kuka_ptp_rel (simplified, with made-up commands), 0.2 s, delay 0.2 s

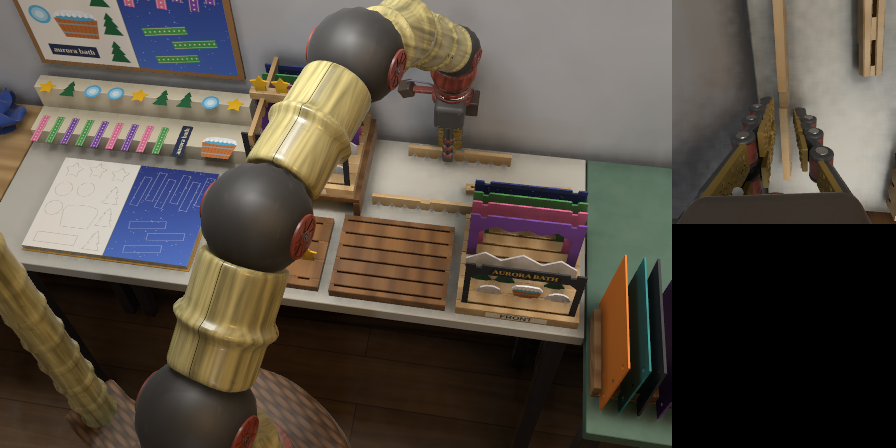R joints -17 48 23 62 3 38 71, 760 230 35, 12 7 -99, -83 -54 -14, 19. Torso joints 254. Base. Camera -62 -368 1172, 39 45 -81, 70 -71 -6

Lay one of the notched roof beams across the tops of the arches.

PTP_REL {A1 0.00, A2 0.02, A3 0.02, A4 0.00, A5 0.00, A6 -0.05, A7 0.00}
GRIP(0.0)
